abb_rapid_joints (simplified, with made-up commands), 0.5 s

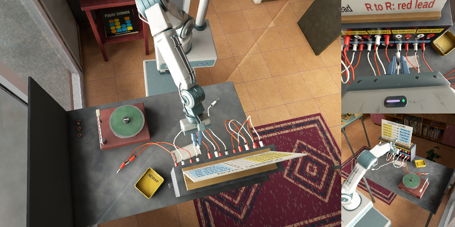R joints 47 36 58 103 -50 28 25, 675 -12 151, 56 12 -82, 19 -98 -1, 11. Torso joints 393. Camera 882 -194 1020, -37 9 -93, 12 99 5
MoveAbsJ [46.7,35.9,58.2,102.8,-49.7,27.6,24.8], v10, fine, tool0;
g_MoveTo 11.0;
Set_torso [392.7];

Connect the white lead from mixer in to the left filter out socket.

MoveAbsJ [40.9,35.6,52.6,100.4,-51.5,27.5,31.3], v50, fine, tool0;
g_MoveTo 0.3;
